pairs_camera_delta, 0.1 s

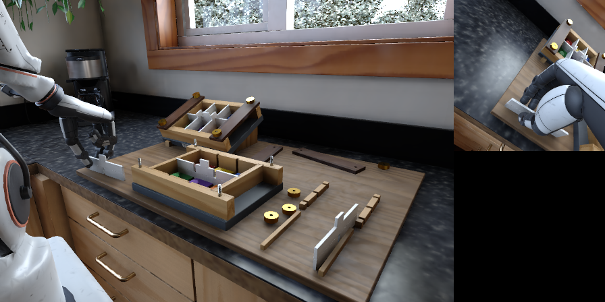R -365 19 830, 6 93 37, 56 -34 76, 15, tips 22 48 177, 33 84 178, 9 84 178, -14 58 94, -30 56 85. Base. Camera 334, -3 -94 -33

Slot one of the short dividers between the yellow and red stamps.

position x=-1 y=+1 z=+0 grip=-6 thumb thumb_x=+0 thumb_y=+5 thumb_z=+0 index index_x=+0 index_y=-4 index_z=+0 middle middle_x=+0 middle_y=-4 middle_z=+0 ring ring_x=+0 ring_y=+0 ring_z=+0 little little_x=+0 little_y=+0 little_z=+1 | base forward=+0 left=+0 turn_left=+0.0
